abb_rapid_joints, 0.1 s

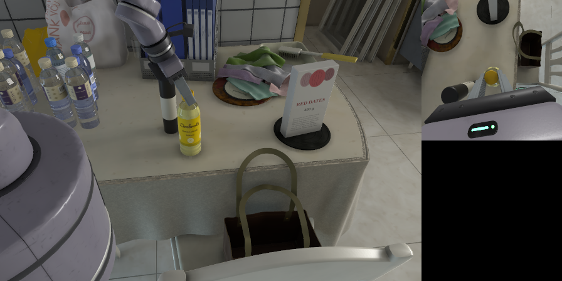R joints -9 41 119 -85 16 -68, 509 14 967, 33 -18 -92, -48 -88 0, 32. Torso joints 255. Camera -29 -483 1450, 59 46 -66, 61 -79 0
MoveAbsJ [-8.9,40.8,118.9,-85.0,15.6,-67.9], vmax, fine, tool0;
g_MoveTo 31.7;
Set_torso [255.2];

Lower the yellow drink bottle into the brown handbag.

MoveAbsJ [-8.8,40.8,118.9,-85.1,15.5,-67.9], vmax, fine, tool0;
g_MoveTo 22.0;
